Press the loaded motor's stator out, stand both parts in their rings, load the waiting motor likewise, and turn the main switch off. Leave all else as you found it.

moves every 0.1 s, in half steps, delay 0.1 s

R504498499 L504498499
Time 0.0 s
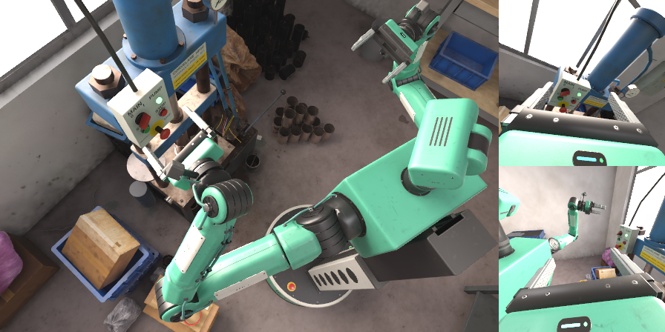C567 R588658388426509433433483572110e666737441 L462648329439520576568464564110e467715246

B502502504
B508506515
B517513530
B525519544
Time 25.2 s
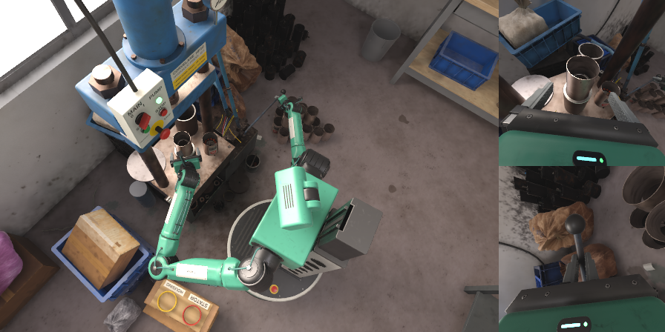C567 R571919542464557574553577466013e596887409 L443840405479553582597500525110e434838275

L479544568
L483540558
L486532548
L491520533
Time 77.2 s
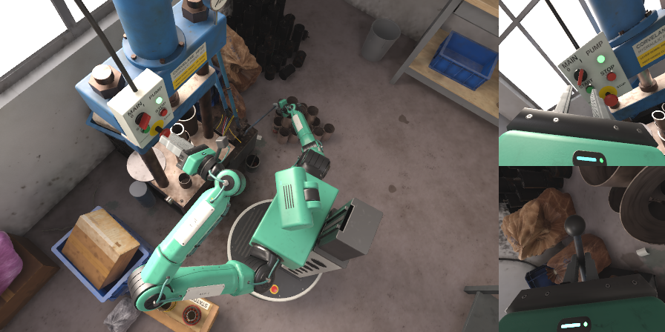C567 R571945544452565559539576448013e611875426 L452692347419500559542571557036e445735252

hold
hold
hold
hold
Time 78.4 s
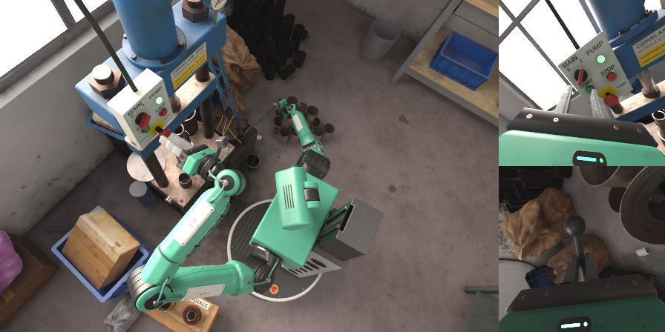C567 R571945544452565559539576448013e611875426 L452692347419500559542571557036e445735252

hold
hold
hold
hold
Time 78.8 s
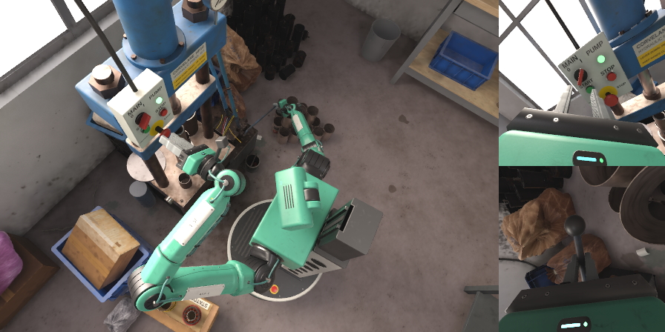C567 R571945544452565559539576448013e611875426 L452692347419500559542571557036e445735252

L498498500
L489498506
L480498513
L475498518
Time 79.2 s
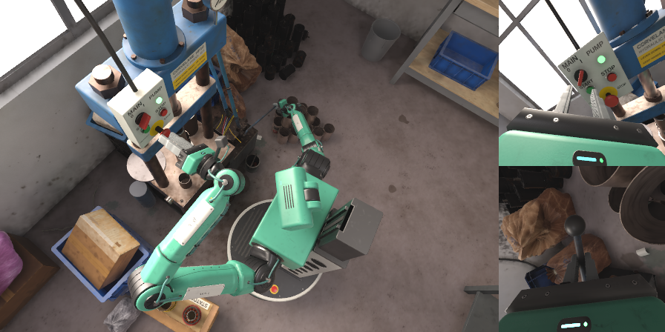C567 R571945544453565559539576448013e611875426 L451692348419500559542571557036e444735252

L475496518
L475496516
R499492494501500496500 L475496516
R501454496512500488500 L475498516
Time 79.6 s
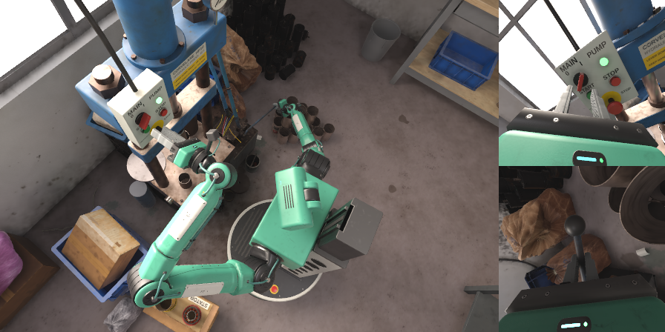C567 R571945544453565559539576448013e611875426 L446692352419500559542571557036e443736254

R501424496521500483500e538510461 L475498516
R499420494523500483500 L475496514
R497430493521500485500 L475496514
R495434491518498487500 L479496515
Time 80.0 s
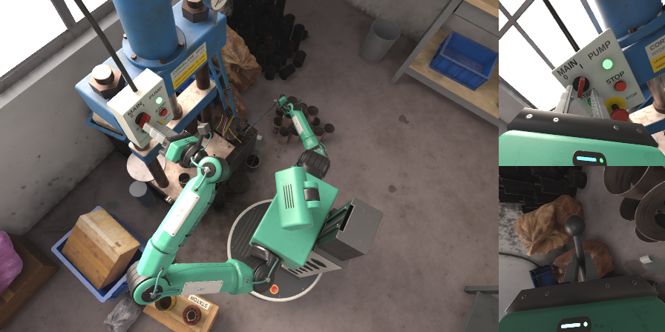C567 R571932545460562567547577457013e617877420 L440691356419500559541571557036e442737256

R495442491516498488500 L484496510
R497466493 L491498503
hold
hold
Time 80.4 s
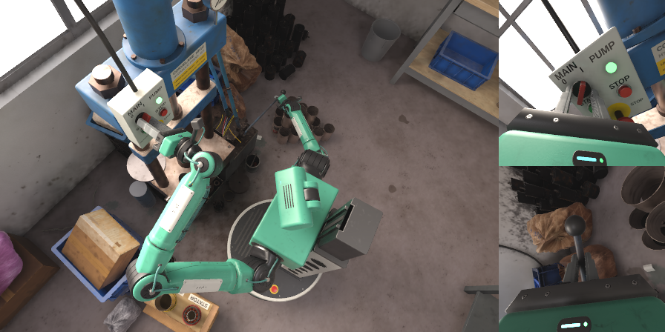C567 R571921544465558574553577465013e618879415 L436691359419500559542571557036e441738258

hold
hold
R500496498502498500532 L501498496500500500464
hold
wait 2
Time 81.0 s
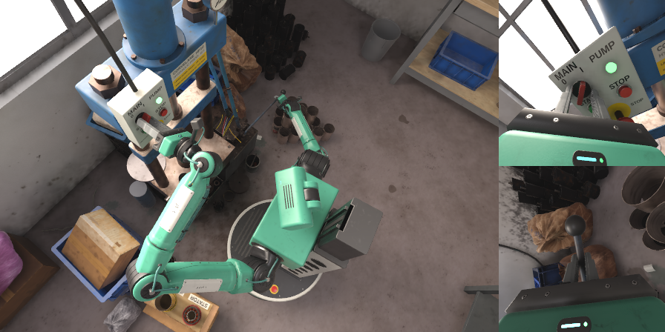C567 R571921544465558574553577465013e618879415 L436691359419500559542571557036e441738258

hold
hold
hold
R500496498
